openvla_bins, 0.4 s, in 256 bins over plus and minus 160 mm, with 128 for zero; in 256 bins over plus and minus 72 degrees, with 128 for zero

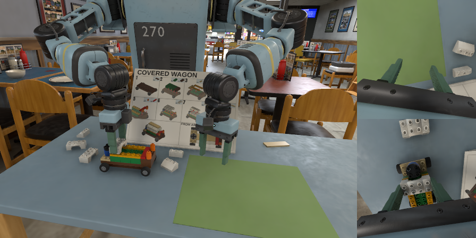R -188 77 662, -2 93 38, 13 -37 92, 62. L 104 108 632, -3 93 37, -78 -25 57, 65. Base. Camera 401, 2 -93 -37

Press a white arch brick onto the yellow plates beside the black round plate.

128 134 132 128 128 128 119 128 128 128 128 128 128 152 128 128 128
